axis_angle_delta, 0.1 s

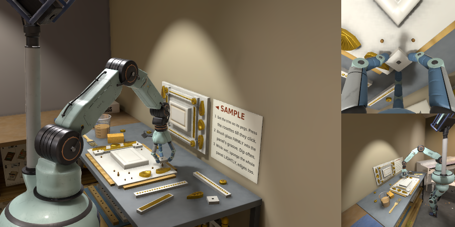R 528 281 63, 7 0 -100, 97 25 7, 48, tips 0 -31 147, 28 17 146, -28 17 147. Base. Camera -225 -1157 755, 46 84 -27, 88 -48 1

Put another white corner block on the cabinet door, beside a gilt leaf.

position: 0.0 0.0 -0.8; gripper: 3.3; thumb: 0.0 0.5 -0.1; index: -0.8 -0.3 -0.2; middle: 0.9 -0.4 -0.2
